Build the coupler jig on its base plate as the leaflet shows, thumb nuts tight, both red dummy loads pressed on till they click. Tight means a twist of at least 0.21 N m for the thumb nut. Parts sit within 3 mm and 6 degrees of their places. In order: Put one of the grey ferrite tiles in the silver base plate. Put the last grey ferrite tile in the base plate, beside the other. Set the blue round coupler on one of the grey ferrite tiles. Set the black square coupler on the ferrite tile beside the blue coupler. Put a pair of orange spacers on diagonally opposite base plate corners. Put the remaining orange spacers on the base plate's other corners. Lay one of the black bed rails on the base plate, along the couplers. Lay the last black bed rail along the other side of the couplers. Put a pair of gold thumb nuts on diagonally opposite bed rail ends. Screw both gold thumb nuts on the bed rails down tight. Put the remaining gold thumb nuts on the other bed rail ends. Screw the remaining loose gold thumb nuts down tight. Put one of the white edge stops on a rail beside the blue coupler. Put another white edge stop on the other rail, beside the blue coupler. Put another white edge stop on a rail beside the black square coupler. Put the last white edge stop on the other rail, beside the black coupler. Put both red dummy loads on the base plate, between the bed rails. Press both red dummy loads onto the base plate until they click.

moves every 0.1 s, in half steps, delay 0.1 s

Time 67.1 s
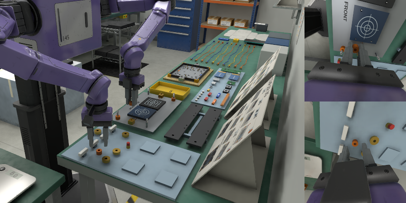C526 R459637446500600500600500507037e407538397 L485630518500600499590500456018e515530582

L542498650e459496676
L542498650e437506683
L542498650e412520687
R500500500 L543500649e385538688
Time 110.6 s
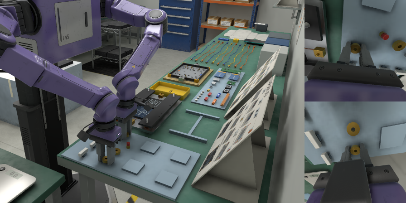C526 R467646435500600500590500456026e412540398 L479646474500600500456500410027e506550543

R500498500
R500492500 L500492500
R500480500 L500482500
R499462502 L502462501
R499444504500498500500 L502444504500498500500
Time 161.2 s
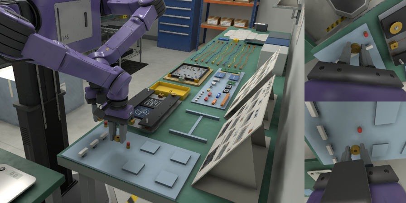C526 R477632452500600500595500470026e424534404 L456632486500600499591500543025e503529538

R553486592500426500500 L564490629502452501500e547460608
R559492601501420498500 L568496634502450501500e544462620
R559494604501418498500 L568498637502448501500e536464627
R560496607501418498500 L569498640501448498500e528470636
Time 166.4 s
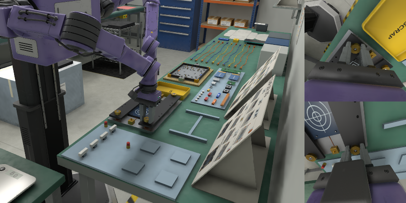C526 R499638490500600500580500439026e454538435 L501638571500600500599500485025e494519625

R500500500500622500500e505474513 L500500500500644500500e514476473
R500500500501622498500 L500500500500644500500
R500500500501620498500e506472516 L500500500500646500500e514476469
R500500500501620498500 L500500500500646500500
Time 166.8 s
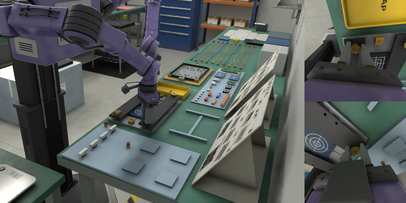C526 R499638490500600500533500406026e455535437 L500638571500600500567500426025e496516622

R501500498500620500500e505472521 L500500500500646500500e515474464
R501500498500620500500 L500500500500644500500
R501500498500620500500e506472523 L500500500500644500500e515472457
R501500498500622500500 L500500500500644500500
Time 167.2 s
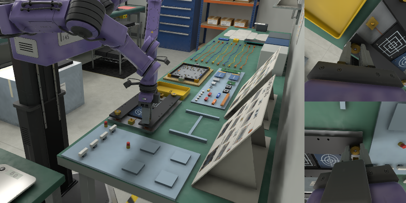C526 R499638490500600500462500407026e456530442 L500638571500600500485500401025e499511614

R501500498501622498500e505472528 L500500500500644500500
R501500498501622498500 L500500500500644500500
R501500498501620498500 L500500500500646500500e515470435
R501500498500620500500 L500500500500646500500
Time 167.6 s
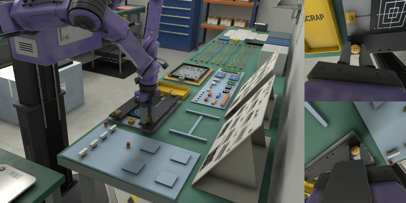C526 R499638490500600500413500450026e457525447 L500638571500600500420500440025e502506604

R499500497500620500500e503470538 L500500500500646500500
R499500497500620500500 L502500501500644500500e512466387
R499500497498614499500 L500500500500636500500e510470373
R499500497498584499500 L500500500500600500500
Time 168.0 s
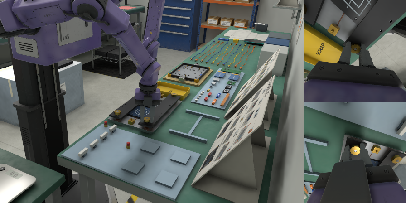C526 R499638490500600500401500513026e458520453 L501638571500600499401500514025e504501590

R499500497498550499500 L500500500503558499500
hold
hold
R499500497500500500500 L499500502500502500500
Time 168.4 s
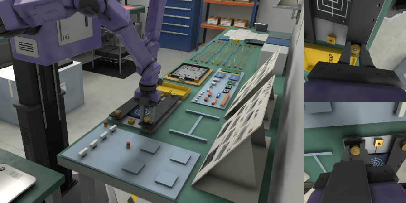C526 R499638490500600500406500534026e458519455 L501638571500600500408500538025e504500582

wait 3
R500500500500500500500
hold
hold
L500500500
hold
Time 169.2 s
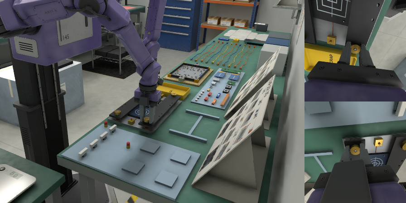C526 R499638490500600500406500535026e458519455 L501638571500600500408500539025e504500583

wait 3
R500500500500500500510 L500500500500500500510
R500500500500500500508
hold
hold
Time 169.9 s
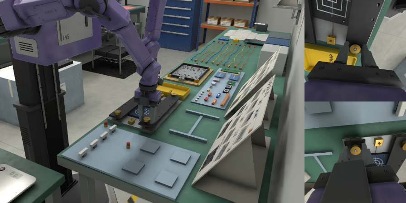C526 R500638490500600500406500535034e458519455 L501638571500600500408500539035e504500583

R500500500500490500500 L500500500500490500500
R498500499498454499500 L500500500500452500500e500502507
R499500497498414499500 L500500500500410500500
R498500499500382500500e499530456 L500500500500376500500
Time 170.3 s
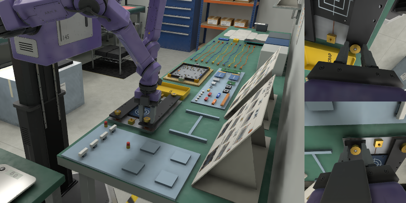C526 R499638490500600500402500517034e458520454 L501638571500600500402500521035e504500584

R501500498499368502500 L500500500500362500500
R500500500499366502500e497538452 L500500500500358500500
R500500500500366500500 L498500499500356500500
R500500500500366500500e493536457 L498500499500356500500
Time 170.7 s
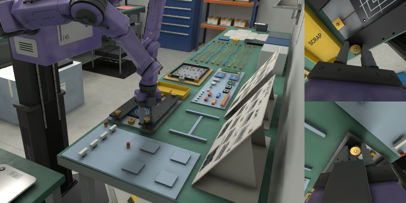C526 R500638490500600500414500448034e457525447 L501638571500600500415500448035e503502595

R500500500500364500500 L497500501500356500500
R500500500500364500500e493538464 L500500500500356500500
R500500500500364500500 L500498500500356500500
R500500500500364500500e492536470 L500500500500356500500e482532561
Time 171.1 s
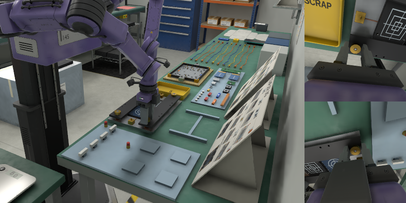C526 R500638490500600500471500404034e456530441 L501638571500600500476500403035e501507608

R500500500500364500500 L500500500502356501500
R500500500500364500500e493534475 L500500500500356500500e483532549
R500500500498364499500 L501500498500356500500e482532551
R500500500498366499500 L500500500500354500500
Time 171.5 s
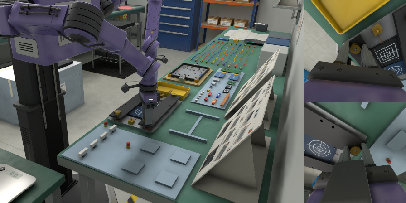C526 R500638490500600500543500410034e455536437 L501638571500600500552500414035e498512616

R500500500498366499500e491532482 L498500499500354500500e483532542
R500500500500366500500 L500500500500354500500
R500500500500364500500e491532482 L498500499500356500500e483528535
R498500499500364500500 L500500500500356500500
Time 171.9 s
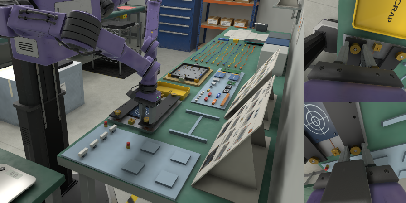C526 R500638490500600500592500462034e454540434 L501638571500600500597500477035e496517622

R498500499500364500500e492530487 L500500500500356500500e482530529
R500498500498364499500 L500500500500356500500
R500500500498364499500e492530490 L498500499499354502500e482526529
R500500500498364499500 L500500500499354502500
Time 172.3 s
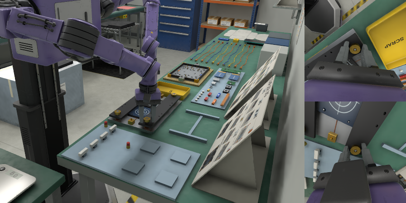C526 R500637490500600500594500534034e452544432 L501638571500600500586500552035e493521627

R500500500500364500500e491528492 L500500500500354500500e483526525
R500500500500364500500 L500500500500356500500
R500500500500364500500e493526493 L498500499500356500500e483524525
R500500500498364499500 L500500500500356500500
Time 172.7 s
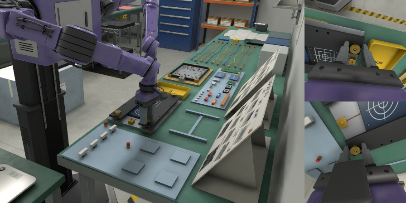C526 R500638490500600500547500588034e451548431 L501638571500600500524500597035e491524630

R500500500500366500500e492524494 L500500500500356500500e484526520
R500500500500366500500 L500500500500356500500
R500500500500366500500e492524494 L500500500500354500500e483524517
R500500500500364500500 L500500500500354500500
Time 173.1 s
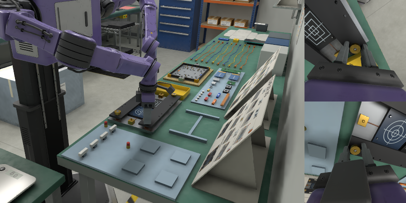C526 R500638490500600500485500599034e450550430 L501638571500600500457500590035e489527633

R498500499500372500500e493522495 L498500499500364500500e487520515
R500500500500408500500 L498498499500404500500
L498498499500446500500
R500500500 L500500500
